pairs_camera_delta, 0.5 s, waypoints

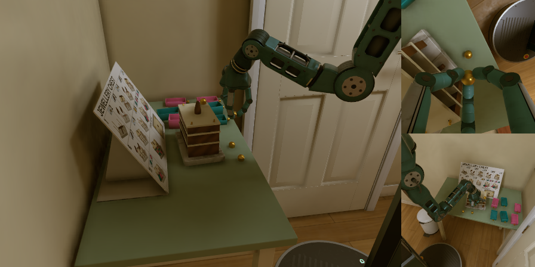R 109 -68 936, 1 87 49, 61 39 -69, 16, tips 0 -15 152, 14 8 152, -15 8 152. Base. Camera 1331, -1 -87 -49

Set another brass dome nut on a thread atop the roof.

position x=-103 y=-18 z=-85 rotation rx=-0.3 ry=-20.9 rz=-11.8 grip=-15 thumb thumb_x=+0 thumb_y=+12 thumb_z=-6 index index_x=-14 index_y=-8 index_z=-8 middle middle_x=+14 middle_y=-8 middle_z=-8 | base forward=+0 left=+0 turn_left=+0.0
